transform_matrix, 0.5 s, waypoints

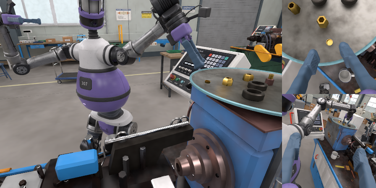R 353 -117 613, -32 94 -7, 94 33 3, 100. L 323 735 483, -8 56 -83, 99 14 0, 40. Camera 852 835 595, -79 -47 -40, -50 86 -1
right matrix: -0.055 0.945 -0.323 0.353 0.054 0.325 0.944 -0.117 0.997 0.035 -0.069 0.613; gripper: 0.100
left matrix: -0.119 0.990 -0.082 0.323 0.817 0.144 0.559 0.735 0.565 0.000 -0.825 0.483; gripper: 0.040

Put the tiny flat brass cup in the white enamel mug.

right matrix: -0.055 0.945 -0.322 0.352 0.054 0.325 0.944 -0.117 0.997 0.035 -0.069 0.613
left matrix: -0.117 0.990 -0.078 0.321 0.812 0.141 0.566 0.746 0.571 0.003 -0.821 0.471; gripper: 0.036
